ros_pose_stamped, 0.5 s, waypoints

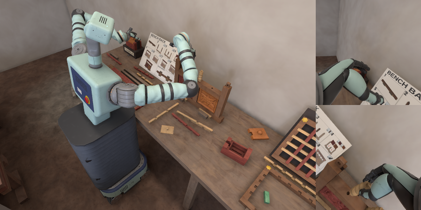R 593 -172 319, 2 -5 -100, 100 0 2, 17, tips 13 23 105, 20 52 106, 5 54 105. L 562 340 301, 84 -23 -50, -26 -96 0, 70, tips 13 2 104, 20 -80 105, 6 -80 105. Base. Camera -249 -825 1001, 46 52 -72, 75 -66 0
right_pose: {position: {x: 0.5929, y: -0.1722, z: 0.3188}, orientation: {x: 0.709, y: 0.705, z: -0.011, w: 0.023}}
right_gripper: {position: 0.0173}
right_thumb: {thumb_x: 0.0133, thumb_y: 0.0229, thumb_z: 0.1046}
right_index: {index_x: 0.0199, index_y: 0.0522, index_z: 0.1061}
right_middle: {middle_x: 0.0051, middle_y: 0.0535, middle_z: 0.1054}
left_pose: {position: {x: 0.5615, y: 0.3396, z: 0.3008}, orientation: {x: 0.859, y: -0.115, z: 0.495, w: 0.067}}
left_gripper: {position: 0.0696}
left_thumb: {thumb_x: 0.0128, thumb_y: 0.0018, thumb_z: 0.1043}
left_index: {index_x: 0.0200, index_y: -0.0804, index_z: 0.1055}
left_middle: {middle_x: 0.0056, middle_y: -0.0802, middle_z: 0.1053}
base: {forward: 0.0000, left: 0.0000, turn_left: 0.000}

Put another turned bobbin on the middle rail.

right_pose: {position: {x: 0.5928, y: -0.1728, z: 0.3088}, orientation: {x: 0.711, y: 0.703, z: -0.008, w: 0.020}}
right_gripper: {position: 0.0022}
right_thumb: {thumb_x: 0.0144, thumb_y: 0.0301, thumb_z: 0.1029}
right_index: {index_x: 0.0194, index_y: 0.0470, index_z: 0.1045}
right_middle: {middle_x: 0.0051, middle_y: 0.0510, middle_z: 0.1046}
left_pose: {position: {x: 0.5613, y: 0.3396, z: 0.3010}, orientation: {x: 0.859, y: -0.115, z: 0.495, w: 0.067}}
left_gripper: {position: 0.0697}
left_thumb: {thumb_x: 0.0129, thumb_y: 0.0015, thumb_z: 0.1043}
left_index: {index_x: 0.0200, index_y: -0.0804, index_z: 0.1054}
left_middle: {middle_x: 0.0056, middle_y: -0.0808, middle_z: 0.1053}
base: {forward: 0.0001, left: -0.0001, turn_left: 0.000}
